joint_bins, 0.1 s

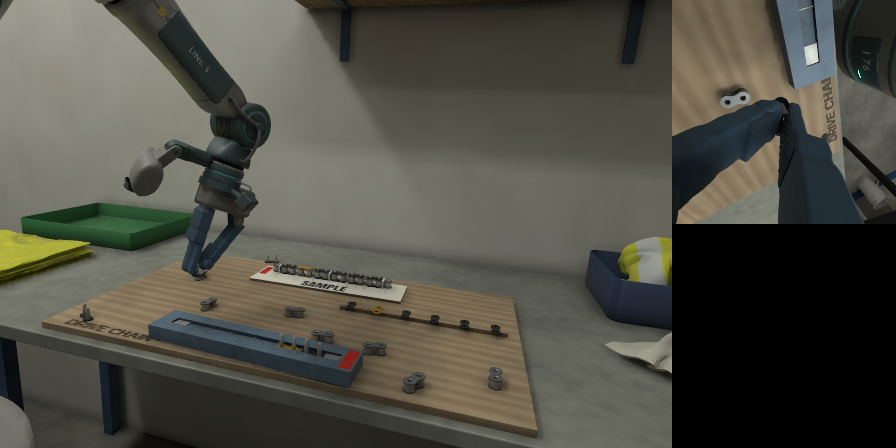R joints 25 23 108 8 68 -76, 430 -157 102, -24 25 -94, -68 65 34, 4. Torso joints 64. Base. Camera -247 -481 345, 97 13 -22, 14 -99 5

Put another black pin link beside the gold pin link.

134 128 128 119 129 112 0 128 128 128 128
